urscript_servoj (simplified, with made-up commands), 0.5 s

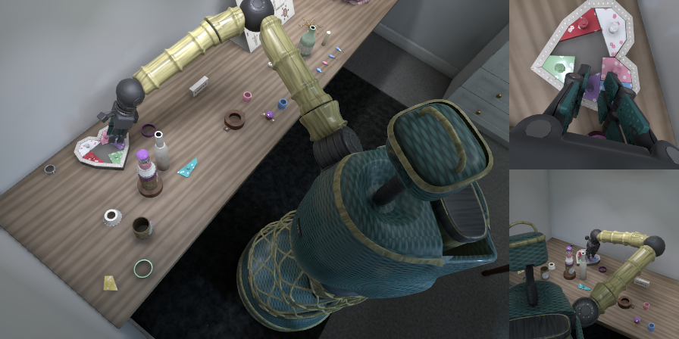R joints 126 58 41 102 96 50 -156, 805 -402 79, 36 10 -93, 25 -97 -1, 23. Torso joints 532. Base. Camera 538 294 1154, -19 -45 -87, -98 8 17
servoj([2.1942, 1.0094, 0.7208, 1.7888, 1.6759, 0.8655, -2.7200])
rq_move(203)
set_torso([0.532])
set_base([0.000, 0.000, 0.0000])

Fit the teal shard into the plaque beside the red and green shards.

servoj([2.3892, 1.2403, 0.6541, 1.9320, 1.6203, 1.0375, -2.7395])
rq_move(183)
set_base([0.000, 0.000, 0.0003])
